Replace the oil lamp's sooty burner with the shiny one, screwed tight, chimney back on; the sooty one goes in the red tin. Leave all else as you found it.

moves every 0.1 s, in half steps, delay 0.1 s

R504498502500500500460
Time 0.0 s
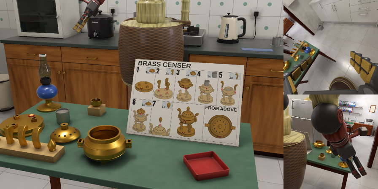C521 R407559698448567448467541585132e474418705

R501498494501498503460
R501500482504496505460
R497502464510492510500
R496502448515488515460
R494504431516482518460
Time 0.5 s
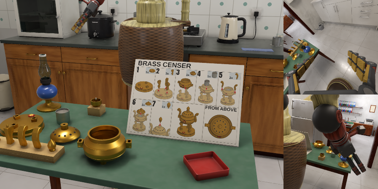C521 R406560690446567449460532586111e474418700

R495504417516480520460
R491504407517478523466
R493506400517476523500
R493506396515474522500
R492504393512474520500
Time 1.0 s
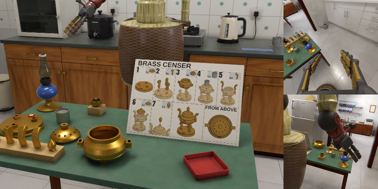C521 R403562665444565448438510578068e473419686

R492504393508474515500
R492506393503474511500
R490504392500474509500
R490504392497474505500
R492504393496474503500
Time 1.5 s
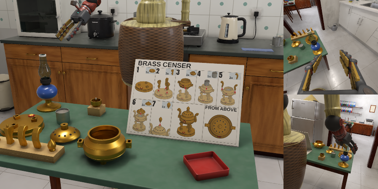C521 R400564636451562439422500562068e467423673

R492504393496474503500
R492504393495474504500
R492504393494476503500
R493506396495478502500
R491504399495480502500
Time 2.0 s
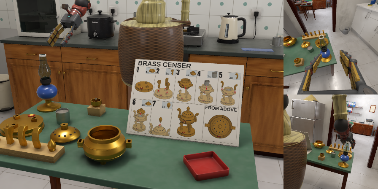C521 R398566610464560429411500545068e461426663

R492502409495482502500
R495502422496484503500
R496500436496486503500
R496498448497490501500
R497498460497492501500
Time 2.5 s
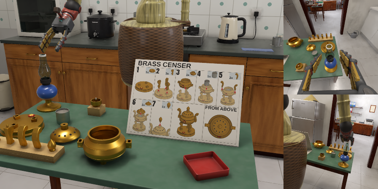C521 R396567589474558423405500532068e455431652

R497498471497494501500
R500498484
hold
hold
hold
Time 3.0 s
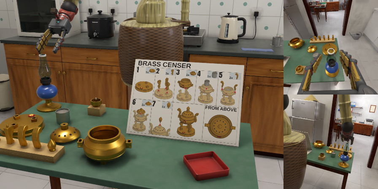C521 R395567583477557421404500528068e453433649

hold
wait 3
R504496505
hold
R503496504
hold
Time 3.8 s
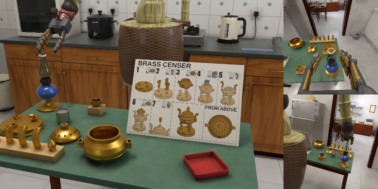C521 R395567583476557421404500529068e453432649

hold
R499506490
R493516476
R490524467
R490524465
R492520473
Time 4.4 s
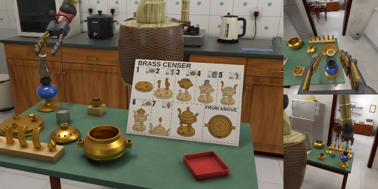C521 R393571578477557421404500528068e450437645

R496512482
R499504493
hold
hold
R501496503500500500460
